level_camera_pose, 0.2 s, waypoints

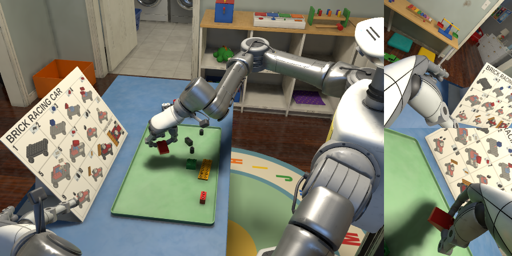R -87 639 841, -10 96 27, -95 -1 -32, 14, tips 16 30 122, 18 72 124, 7 48 68, -11 46 60. L -275 464 407, 2 40 92, 96 -26 9, 104, tips 9 10 133, 25 -112 135, 6 -113 135, -11 -113 131. Camera 1459, 1 56 83, 100 -2 0
R478660460490596527405499468014t500500500i500500500m500500500r500500500 L431616352502540592596474509104t500500500i500500500m500500500r500500500

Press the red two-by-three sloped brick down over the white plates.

R479659473499596529400500497000t501508498i502492497r500499501
